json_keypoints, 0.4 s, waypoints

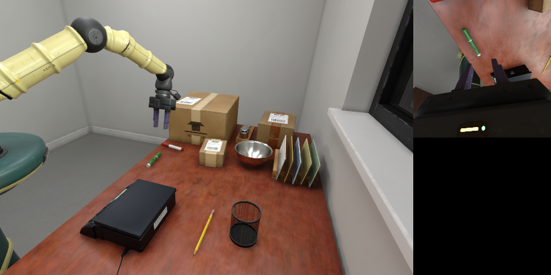R 598 179 176, -20 -18 -96, 62 -79 2, 42. Camera 393 -693 527, 40 81 -42, 90 -44 2
{"arm": {"points": [621.9, 201.0, 291.4, 579.2, 203.5, 175.0, 617.7, 154.6, 176.5]}}

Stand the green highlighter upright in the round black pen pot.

{"arm": {"points": [620.0, 268.1, 169.4, 570.1, 257.5, 56.4, 617.5, 217.1, 56.4]}}
